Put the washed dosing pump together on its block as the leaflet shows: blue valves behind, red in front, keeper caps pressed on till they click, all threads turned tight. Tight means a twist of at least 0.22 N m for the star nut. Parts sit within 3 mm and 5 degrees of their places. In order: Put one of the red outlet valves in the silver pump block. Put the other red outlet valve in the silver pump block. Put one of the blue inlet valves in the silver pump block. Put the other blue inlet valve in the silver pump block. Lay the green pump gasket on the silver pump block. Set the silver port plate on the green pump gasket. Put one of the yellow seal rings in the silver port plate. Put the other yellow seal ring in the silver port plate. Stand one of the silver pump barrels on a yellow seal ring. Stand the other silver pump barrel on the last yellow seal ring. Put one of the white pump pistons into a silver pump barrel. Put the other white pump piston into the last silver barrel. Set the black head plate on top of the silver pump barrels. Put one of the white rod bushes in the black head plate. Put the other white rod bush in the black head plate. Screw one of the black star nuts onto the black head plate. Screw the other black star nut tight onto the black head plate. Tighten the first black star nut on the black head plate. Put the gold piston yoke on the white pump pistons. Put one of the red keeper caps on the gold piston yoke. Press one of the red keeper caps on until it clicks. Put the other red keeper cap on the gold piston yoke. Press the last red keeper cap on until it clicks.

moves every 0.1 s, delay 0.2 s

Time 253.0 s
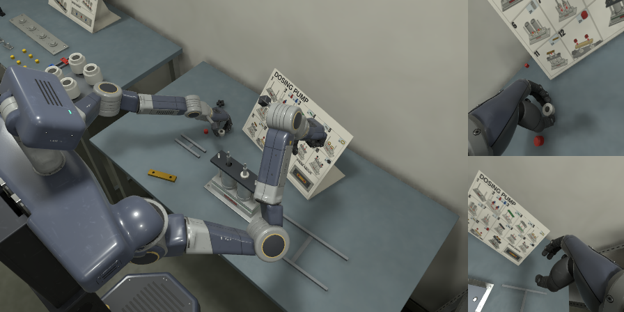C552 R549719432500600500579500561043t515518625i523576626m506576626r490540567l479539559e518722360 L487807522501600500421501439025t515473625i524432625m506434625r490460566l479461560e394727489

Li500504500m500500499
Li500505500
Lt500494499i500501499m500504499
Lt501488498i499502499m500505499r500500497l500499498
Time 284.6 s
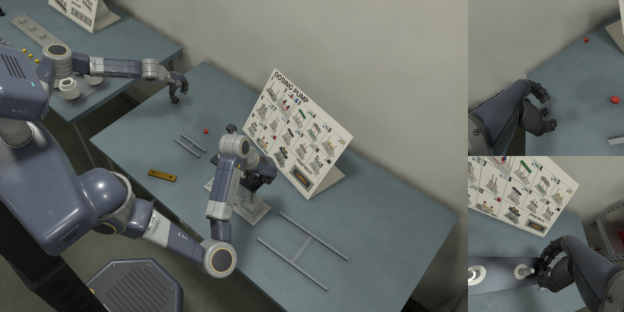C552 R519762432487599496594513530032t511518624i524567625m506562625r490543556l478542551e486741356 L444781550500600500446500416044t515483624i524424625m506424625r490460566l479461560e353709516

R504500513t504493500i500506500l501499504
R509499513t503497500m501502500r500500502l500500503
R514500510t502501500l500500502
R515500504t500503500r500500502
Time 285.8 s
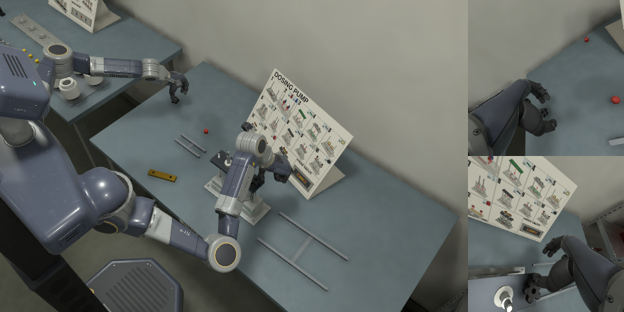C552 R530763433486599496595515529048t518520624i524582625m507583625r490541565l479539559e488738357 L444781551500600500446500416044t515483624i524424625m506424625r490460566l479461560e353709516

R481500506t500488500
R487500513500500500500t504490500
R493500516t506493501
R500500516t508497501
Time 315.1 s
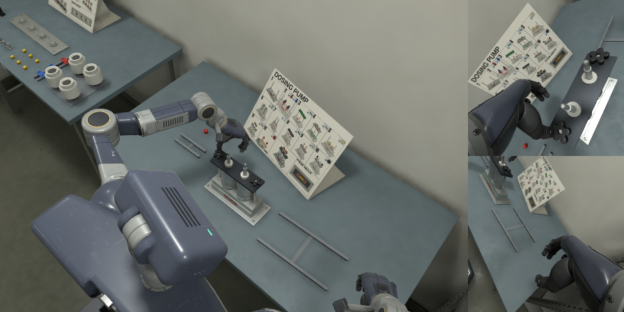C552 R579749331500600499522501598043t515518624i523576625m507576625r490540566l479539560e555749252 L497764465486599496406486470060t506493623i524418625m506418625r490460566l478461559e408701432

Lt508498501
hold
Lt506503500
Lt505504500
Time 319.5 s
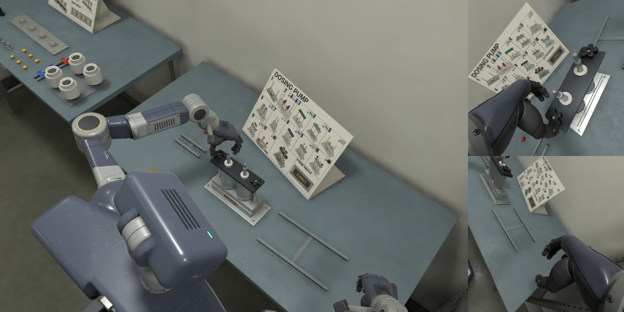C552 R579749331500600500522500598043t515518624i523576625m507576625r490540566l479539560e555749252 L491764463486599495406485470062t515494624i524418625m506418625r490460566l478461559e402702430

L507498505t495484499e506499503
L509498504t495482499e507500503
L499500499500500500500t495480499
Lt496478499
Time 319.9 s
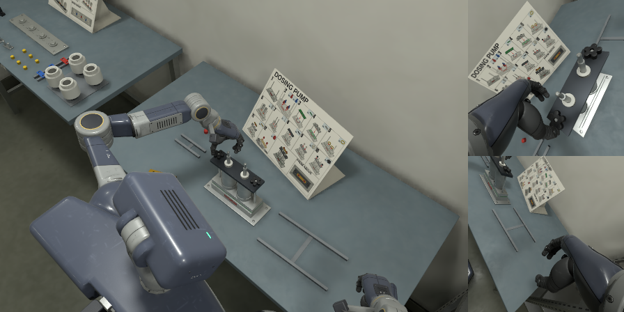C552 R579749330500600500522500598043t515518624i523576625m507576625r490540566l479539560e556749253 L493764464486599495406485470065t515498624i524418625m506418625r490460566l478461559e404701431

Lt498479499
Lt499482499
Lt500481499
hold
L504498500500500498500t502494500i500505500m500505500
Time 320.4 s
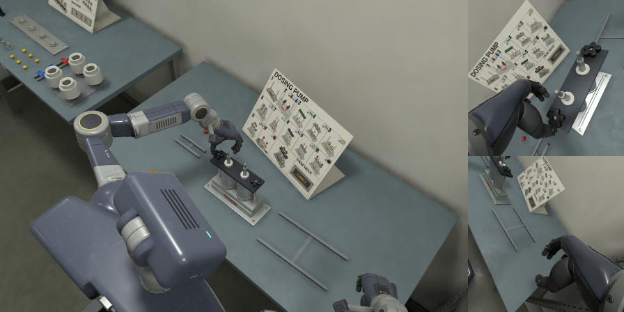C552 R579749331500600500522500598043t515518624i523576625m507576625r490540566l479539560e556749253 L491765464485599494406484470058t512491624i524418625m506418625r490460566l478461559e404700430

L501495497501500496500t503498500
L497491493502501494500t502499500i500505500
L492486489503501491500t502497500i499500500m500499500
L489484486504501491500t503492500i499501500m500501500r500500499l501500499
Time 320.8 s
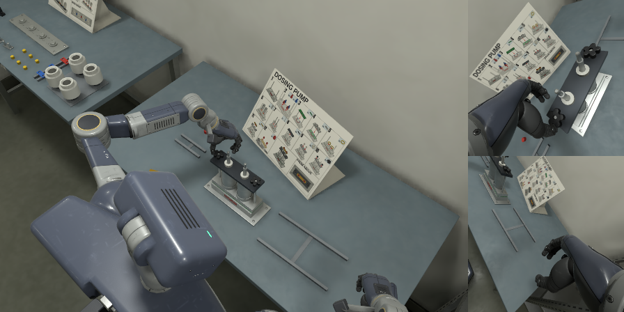C552 R579749331500600499522501598043t515518624i523576625m507576625r490540566l479539560e556749252 L491764464488599495406487470054t513491624i524422625m506422625r490460566l478461559e402701430

L490487488503500493500t504484499i499506500m500506499r500500497l501500497
L493492493502500495500t502483498i500508499m500508498
L497497497t501485498i500509499m500509499r500500497l501500497
Lt499505501i501497501m500497502r500500502l500500502
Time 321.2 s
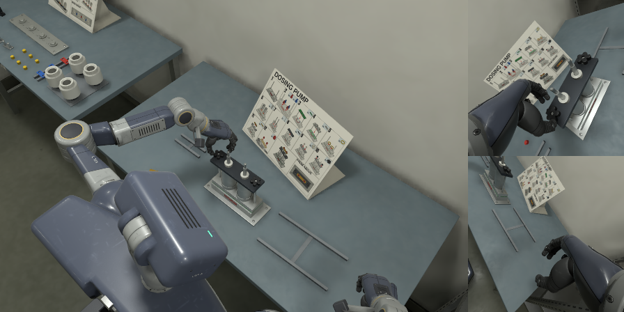C552 R579749330500600500522500598043t515518624i523576625m507576625r490540566l479539560e555749252 L488758459500600500405500470039t515480624i523426625m506426624r490460564l479461557e392703424

L500500500m500495502r500500502l500500502
hold
Li500498500r500500502l500500502
hold
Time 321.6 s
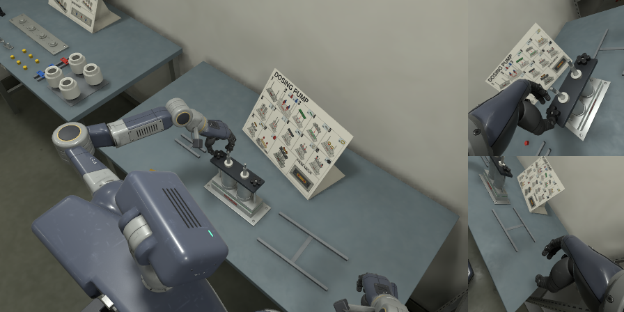C552 R579749331500600499522501598043t515518624i523576625m507576625r490540566l479539560e556749252 L488758459501600500404501470039t515480624i524426626m506426625r490460565l479461558e390703422

Ll500500501
hold
hold
hold
L499499499500485500500e500484500
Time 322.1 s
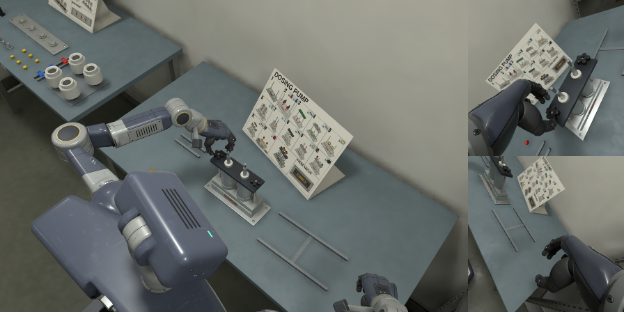C552 R579749331500600500522501598043t515518624i523576625m507576625r490540566l479539560e556749252 L488758459501600500405501470042t514482624i524425626m506425625r490460566l479461560e390703422

L499500499499471500500e500478500
L499499498500466500500e503488502
L500499498500465500500
L499501499500474500500
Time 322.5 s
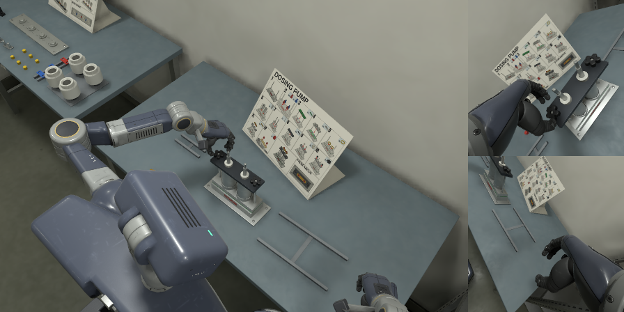C552 R579749331500600500522501598043t515518624i523576625m507576625r490540566l479539560e555749252 L487758459500600500413500451042t514482624i524425626m506425625r490460566l479461560e390698422

L497507500500488500500
L496510499
L497510499
L498507498
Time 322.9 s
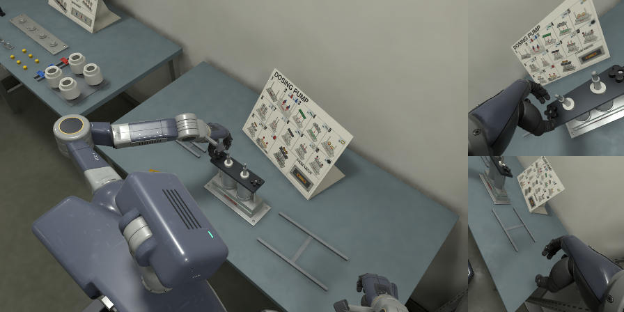C552 R579749331500600500522501598043t515518624i523576625m507576625r490540566l479539560e556749252 L487759459500600500436500423042t514482624i524425626m506425625r490460566l479461560e392698424

hold
L500500499
hold
Lt501498500i500502500m500502500
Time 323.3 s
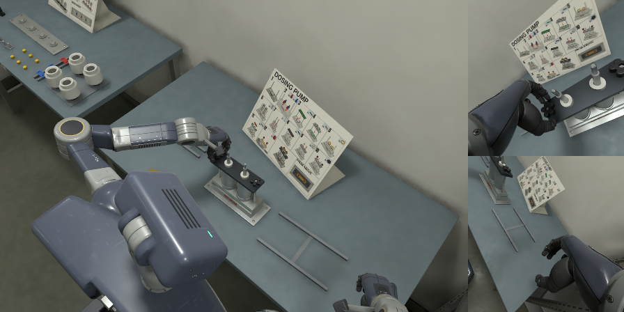C552 R579749331500600500522501598043t515518624i523576625m507576625r490540566l479539560e556749252 L486763459500600500436500423042t514482624i524425626m506425625r490460566l479461560e392700424

Lt501494500i500506500m500505500
Lm500505500
Lt500495500i500506500m500505500
Lt500496500i500506500m500505500
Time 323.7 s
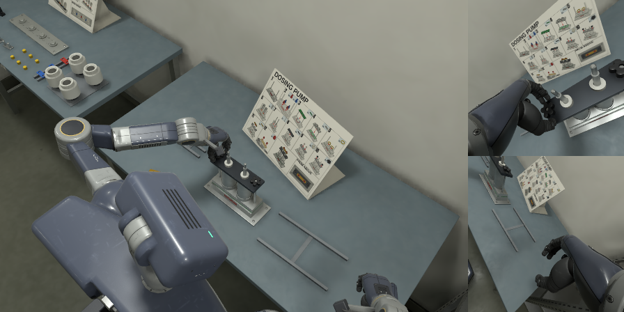C552 R579749331500600500522501598043t515518624i523576625m507576625r490540566l479539560e556749252 L486763459500600500436500423038t515480625i524427626m506427625r490460566l479461560e392700424

Lt500496500i500506500m500505500
Lt500495500i500504500m500500499
Lt500497499m500502499
Lt501482495i498510497m500510497r500500498l500500498
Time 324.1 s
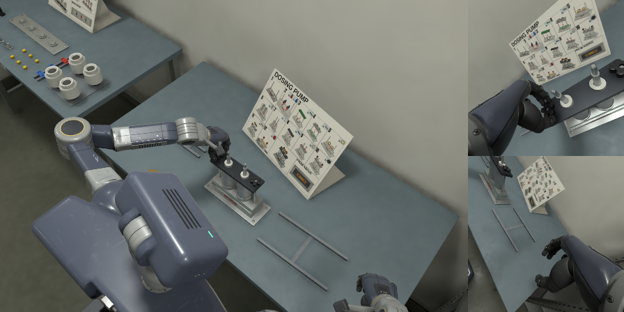C552 R579749331500600500522501598043t515518624i523576625m507576625r490540566l479539560e556749252 L487763459500600500436500423027t515474625i524434626m506432626r490460566l479461560e392700424

Lt503468487i497517493m499517493r500500497l501500497
Lt505462483i497521492m499520491r500500497
Li497519492r500500497l501499497
L499499500500500500500t506463483i497518493m500519492r500500497
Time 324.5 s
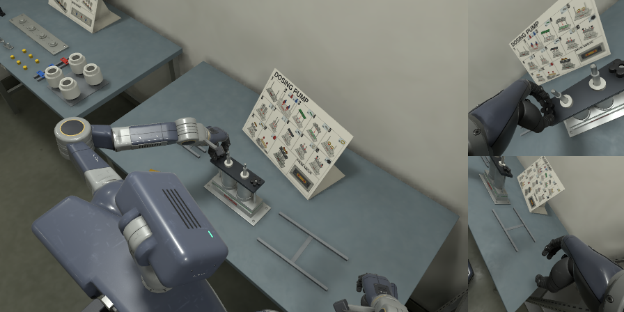C552 R579749331500600500522501598043t515518624i523576625m507576625r490540566l479539560e556750252 L487763459500600500436500423020t514471624i524437625m506434625r490460564l479461557e392700424

Lt505464483i496519493r500500497l500500498
Lr500500497l500500498
hold
L500499499500507500500m500515493r500499497l500499498
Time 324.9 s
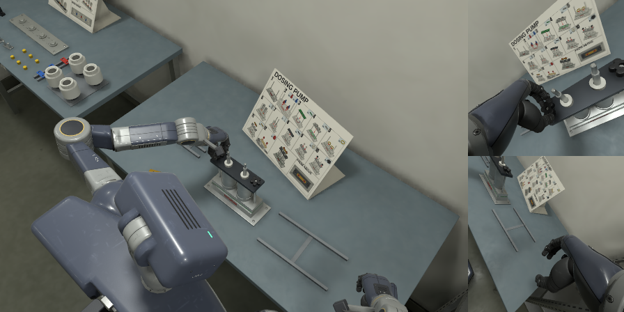C552 R579749331500600500522501598043t515518624i523576625m507576625r490540566l479539560e556749252 L486763459500600500436500423017t515470624i525437625m505437624r490460560l479461555e392700424

L500499500500516500500
L500499499500522500500
L500499499500523500500i496520492r499499499l500499499
L501499499500524500500
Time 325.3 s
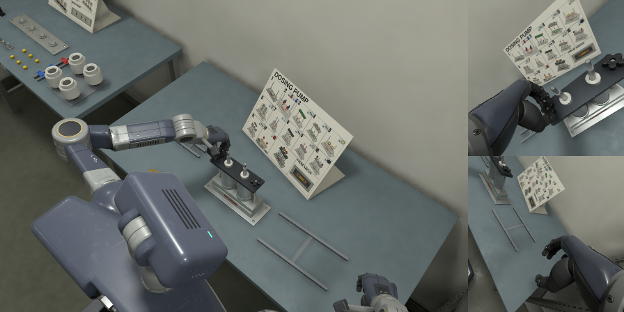C552 R579749331500600500522501598043t515518624i523576625m507576625r490540566l479539560e556749252 L486763459500600500425500434017t518470624i524437625m505438624r490459557l479460552e391700423

L501499498500524500500t499464483i496521491m501513494r500499499l500499499e500511500
L501499498500524500500
L501499498500524500500
L500499497500524500500t497464483r499498499
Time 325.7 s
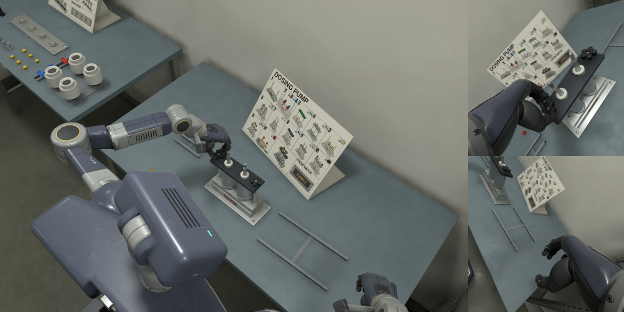C552 R579749331500600499522501598043t515518624i523576625m507576625r490540566l479539560e556749252 L486763459500600499409500459017t520470624i523436625m504439624r490458557l478459551e390703422

L501499497500524500500e510512506
L501499497500518500500t496465483
hold
Lt494462482i497525491m501514494
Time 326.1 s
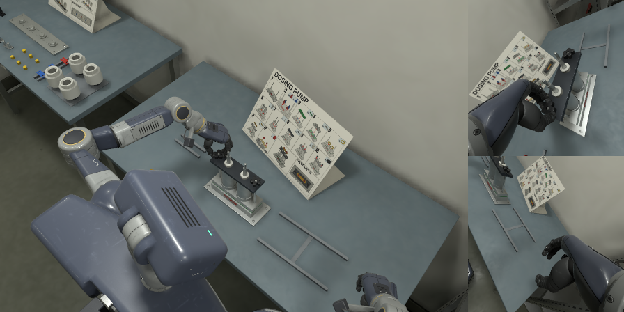C552 R579749331500600499522501598043t515518624i523576625m507576625r490540566l479539560e555749252 L486763460500600499400500496016t521469624i523436625m504440624r490457556l478458551e392709423

hold
L500499498500500500500t493462481
hold
Lt492461481i497526489m501515493
hold
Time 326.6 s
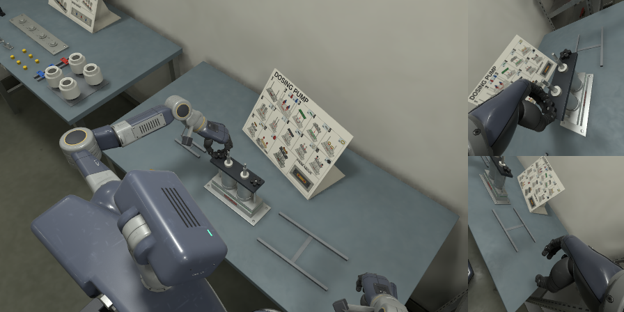C552 R579749331500600499522501598043t515518624i523576625m507576625r490540566l479539560e555749252 L486763460501600499400501498016t521469624i523436626m504440624r489457556l478458551e393710424

hold
Lt492461481i499525490
Lt496464484i500524491
Lt495483494i500511497m502506497
Lt499500500i498499500m499500500
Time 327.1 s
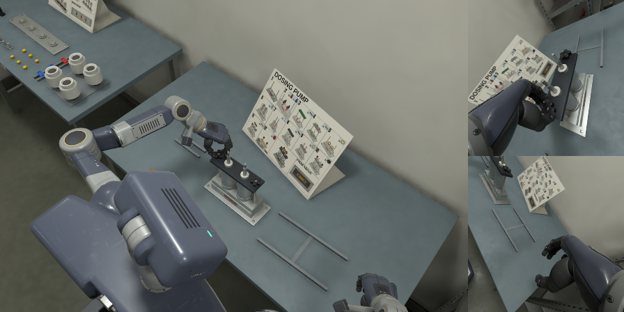C552 R579749331500600500522501598043t515518624i523576625m507576625r490540566l479539560e555749252 L486763459501600499400501498016t520469624i522436626m503440625r489457556l478458551e393710424

Lt499501500i496497500m499498500
Lt500502500i498496500m499497500
Lt500503499i498496500m500496500
Lt498509499i499492499m500489500r500501502l500501501
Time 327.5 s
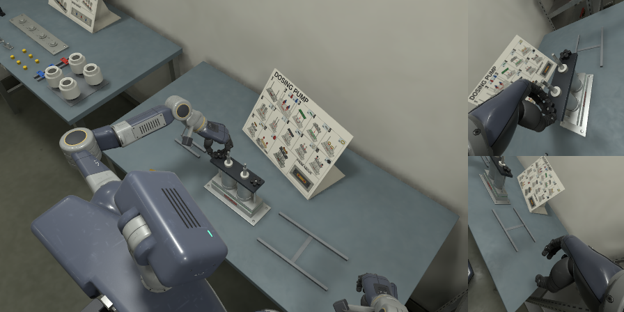C552 R579749331500600500522501598043t515518624i523576625m507576625r490540566l479539560e555749252 L486763459500600499400500498021t520472625i522434626m502439625r489457556l478458551e393710424

Lt496512500i501489499m502484501r500502506l500501503
Lt496508500i503492499m504487500r500501504l500501503
Lt497502500i503498500m503496500r501503504l501502506
Li501502500r501502504
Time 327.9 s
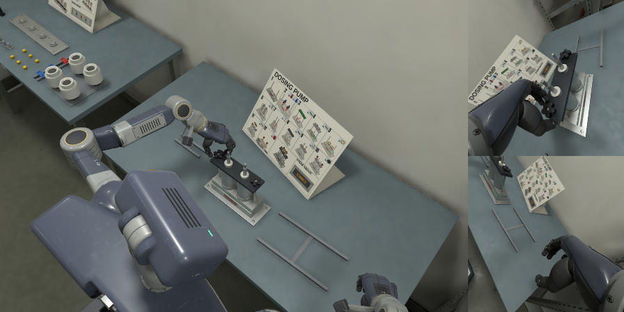C552 R579749331500600500522501598043t515518624i523576625m507576625r490540566l479539560e555749252 L486763459500600499400500499043t518482624i521423625m504425625r490458560l478459553e393710424

Ll500500503
Lm500501500r500500502l500500502
Li500501500r500500502
Lr499499502
hold
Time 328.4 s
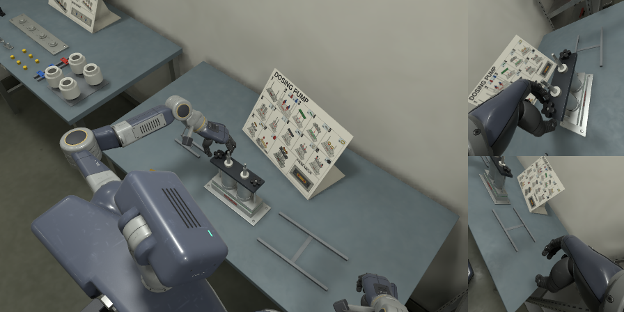C552 R579749331500600500522501598043t515518624i523576625m507576625r490540566l479539560e555749252 L486763459500600499400500499043t516482624i523424625m506424625r491460564l478461559e393710424

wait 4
L500499499500498500500
L499499499501484501500
L499500498501469501500
L499499497500464500500e492471496
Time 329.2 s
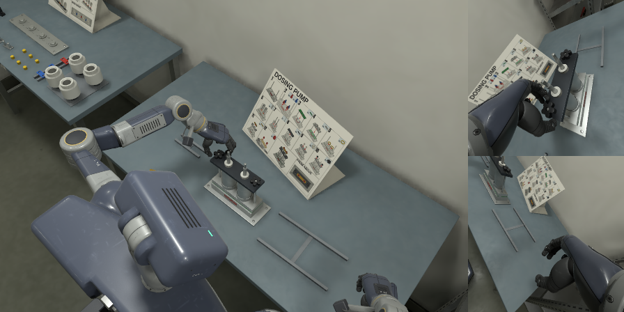C552 R579749331500600500522501598043t515518624i523576625m507576625r490540566l479539560e555749252 L486763459500600499400500494043t516482624i523425625m506424625r490460566l478461559e393710424

Re501499500 L500499497500464499500e497483499
L500499498500463500500e502509501
L500499499500461500500
L500499501500460500500
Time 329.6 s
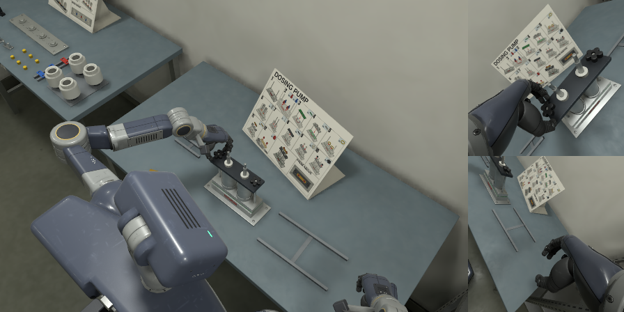C552 R579749331500600500522500598043t515518624i523576625m507576625r490540566l479539560e555749252 L486763459500600499417499445043t515482624i523425625m506424625r490460566l478461559e390702422

L500500500500460500500
L500500499501460500500
L500499499501461501500
L499499499500473501500
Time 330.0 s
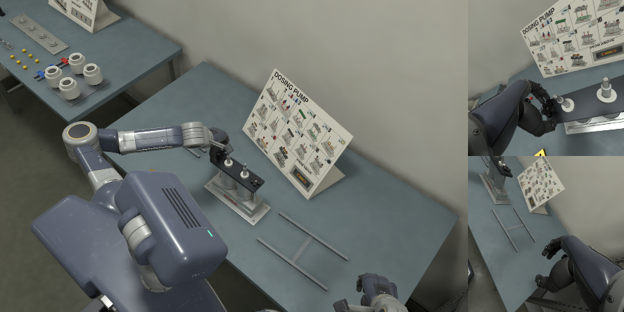C552 R579749331500600499522501598043t515518624i523576625m507576625r490540566l479539560e555749252 L486763459500600499461499408043t515482624i523425625m506424625r490460566l478461559e395706426

L499500499500488501500
hold
hold
hold
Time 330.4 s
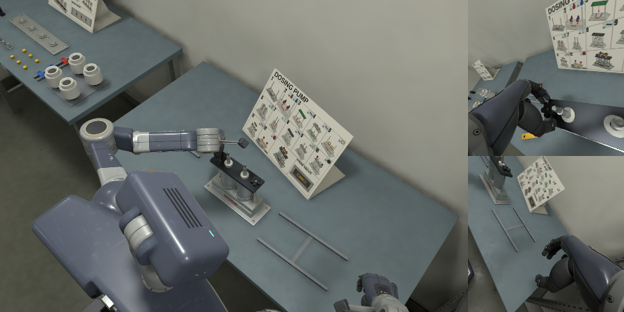C552 R579749331500600500522501598043t515518624i523576625m507576625r490540566l479539560e555749252 L487763459500600500493500400043t515482624i523425625m506424625r490460566l478461559e405708431

hold
Lt500496500i501505500m500504500
hold
Li500505500m500504500
Lt499497500i500505500m501504500
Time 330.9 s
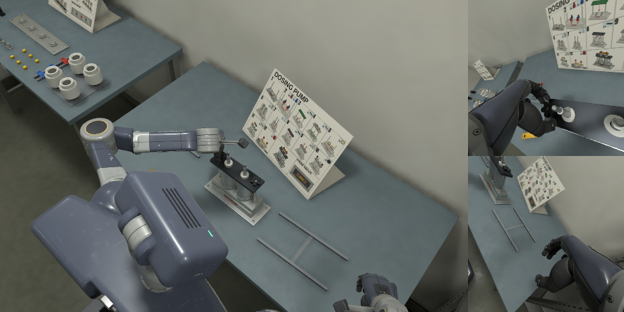C552 R579749331500600500522501598043t515518624i523576625m507576625r490540566l479539560e555749252 L486763459499600500493500400041t516482624i523426625m506425625r490460566l478461559e405708431

Lt499497500i500505500m501504500
Lt500497500i500505500m500504500
Lt500496500i500499500m500504500
Lm500505500
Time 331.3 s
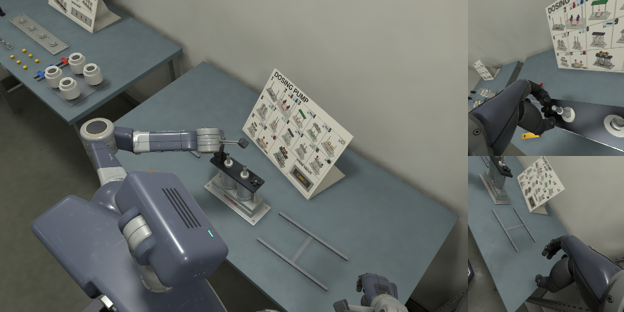C552 R579749331500600500522501598043t515518624i523576625m507576625r490540566l479539560e555749252 L486763459499600500493500400031t515477624i524432626m507431625r490460566l478461559e405708431

Lt500496500m500499500
Lt500496500
Lt501491498i499507499m500507498r500500499
Lt502479493i498513496m499514495r500500497l501500497
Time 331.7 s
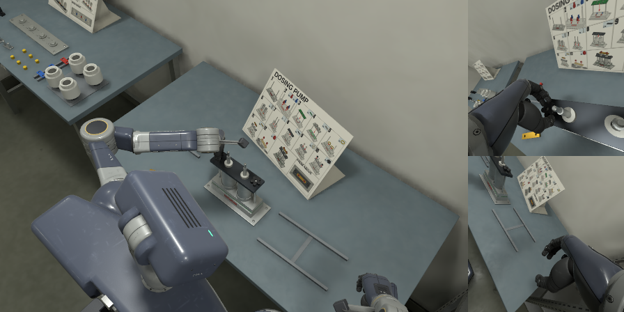C552 R579749331500600500522501598043t515518624i523576625m507576625r490540566l479539560e555749252 L486763459499600500493500400027t515473624i524431626m506432626r490460566l478461559e405708431

Lt502474491i498516496m499517494
Lt502475491i498514496r500500497
Lt503474490i498514496r500500497l501499498
Ll501499498
